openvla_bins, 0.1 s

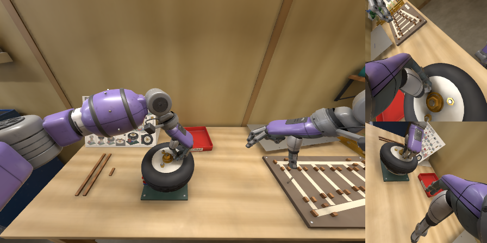R 266 97 372, 0 82 57, -71 -40 58, 96, tips 15 -12 123, 23 106 124, 6 106 125, -10 40 66. L -21 131 454, -26 79 55, -96 -24 -12, 0, tips 16 -44 123, 21 -52 124, 5 -40 119, -10 -43 56. Base. Head 0 34. Camera 1360, 0 -83 -56

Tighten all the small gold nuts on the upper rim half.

128 128 128 128 128 128 255 128 128 128 128 128 128 128 128 128 128 128 128 128 128 128 128 128 128 0 127 134 131 129 123 129 129 124 129 128 129 130 128 128 128 128 128
